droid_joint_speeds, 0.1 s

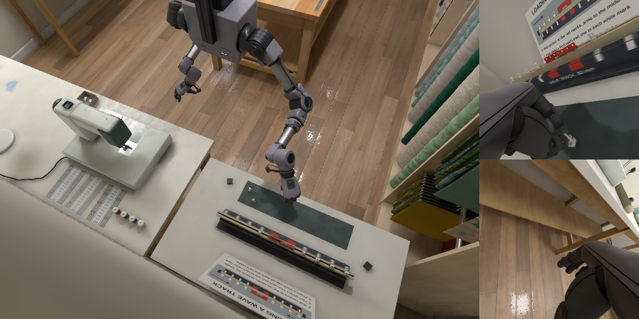R joints -53 5 134 150 72 -135, 105 -269 798, -30 -14 -94, 75 -65 -14, 96, tips 15 -12 123, 26 105 124, 5 106 125, -16 106 122, -40 102 103. L joints -2 45 92 9 -59 53, 477 607 929, 9 11 -99, -74 -66 -14, 0, tips 13 -40 124, 21 -52 126, 5 -44 71, -11 -40 63, -27 -37 57. Torso joints 521. Base. Camera 953 710 2207, -38 -28 -88, -51 86 -5

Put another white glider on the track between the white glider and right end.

[0.01, 0.04, 0.00, 0.02, 0.03, 0.02, 0.00, 0.000, 0.000, 0.000, 0.000, 0.000, 0.000, 0.000, 0.000, 0.000, 0.000, 0.000, 0.000, 0.000, 0.000, 0.000, 0.40, -0.33, 0.29, -0.18, -0.58, -0.29, 1.00, 0.010, 0.008, 0.004, 0.000, 0.000, 0.000, 0.000, 0.000, 0.000, 0.000, 0.000, 0.000, 0.000, 0.000, 0.000, 0.000, 0.000, 0.000, 0.00]
